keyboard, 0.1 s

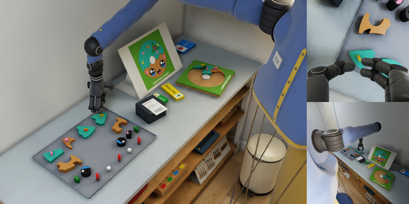R -260 1210 1448, 1 100 -3, -24 -3 -97, 13, tips 0 -19 159, 15 17 160, -15 17 160. Camera 1276, 1 63 78, 100 -1 0

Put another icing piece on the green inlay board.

> a1 f4
